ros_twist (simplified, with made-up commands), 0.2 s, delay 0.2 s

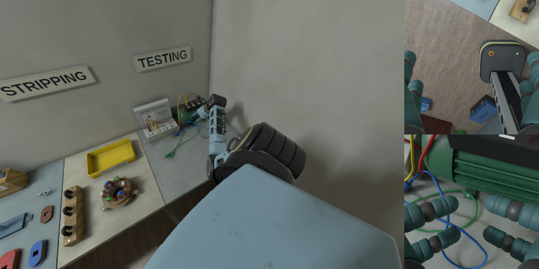R 459 -575 108, 60 -12 -79, -18 -98 1, 22, tips 19 -19 109, 19 19 109, -19 19 109, -19 -19 109. L 474 309 291, 0 0 -100, 0 -100 0, 112, tips 19 66 131, 19 -66 131, -19 -66 131, -19 66 131. Base. Head -57 49. Camera 96 -65 663, 36 -55 -76, -84 -55 0

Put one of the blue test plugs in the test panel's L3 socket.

right_twist: {linear: {x: -0.056, y: 0.004, z: -0.084}, angular: {x: 0.09, y: 0.39, z: -0.02}}
right_gripper: {position: 0.022}
right_thumb: {thumb_x: 0.000, thumb_y: 0.000, thumb_z: 0.000}
right_index: {index_x: 0.000, index_y: 0.000, index_z: 0.000}
right_middle: {middle_x: 0.000, middle_y: 0.000, middle_z: 0.000}
right_ring: {ring_x: 0.000, ring_y: 0.000, ring_z: 0.000}
left_twist: {linear: {x: 0.000, y: 0.000, z: 0.000}, angular: {x: 0.00, y: 0.00, z: 0.00}}
left_gripper: {position: 0.112}
left_thumb: {thumb_x: 0.000, thumb_y: 0.000, thumb_z: 0.000}
left_index: {index_x: 0.000, index_y: 0.000, index_z: 0.000}
left_middle: {middle_x: 0.000, middle_y: 0.000, middle_z: 0.000}
left_ring: {ring_x: 0.000, ring_y: 0.000, ring_z: 0.000}
cmd_vel: {linear: {x: 0.000, y: 0.000}, angular: {z: 0.00}}
head: {pan: 0.00, tilt: 0.00}
